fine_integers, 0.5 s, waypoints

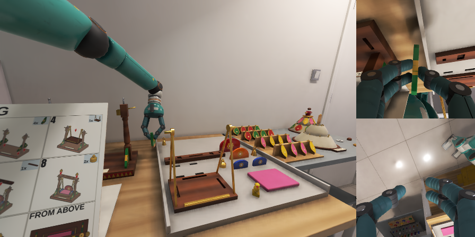R 363 -407 327, 1 1 -100, -65 76 0, 29, tips 0 -24 145, 12 23 146, -12 23 147. L 435 492 108, -31 -34 -89, 69 -73 4, 2, tips 0 9 144, 12 -10 146, -12 -10 146. Base. Head 46 11. Camera 173 67 285, 68 70 -20, 72 -70 0
36274,-40691,32747,-10789,29332,118,2936,0,-2366,14530,1152,2269,14634,-1151,2291,14673,43541,49153,10800,26675,10463,-6223,225,0,934,14444,1152,-1012,14599,-1151,-990,14589,0,0,0,7985,2002

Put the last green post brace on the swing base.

36251,-40687,32742,-10792,29339,112,2979,0,-2386,14564,1151,2302,14643,-1152,2325,14682,41580,53577,10146,24521,13724,-6317,0,0,-833,13472,1152,474,13911,-1151,484,13945,9,-11,1,7956,2002
